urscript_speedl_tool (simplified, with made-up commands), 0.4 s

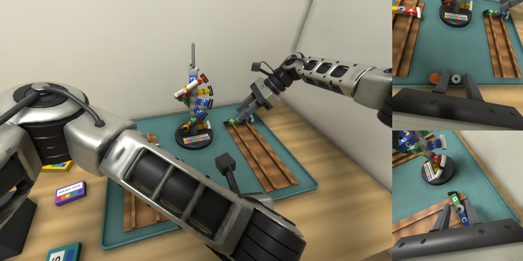R 157 365 508, -64 77 -2, -4 0 100, 34. L 61 373 195, -6 76 64, 100 0 8, 34. Base. Head -12 42. Camera 430, 0 66 75, 100 0 0

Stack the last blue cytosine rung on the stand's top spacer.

right: speedl(in_tool([-0.029, 0.002, 0.034, -0.02, 0.00, 0.02]), a=5)
right: rq_move(177)
left: speedl(in_tool([0.000, 0.000, 0.000, 0.00, 0.00, 0.00]), a=5)
left: rq_move(176)
set_base([0.000, 0.000, 0.000])
set_head([0.00, 0.00])
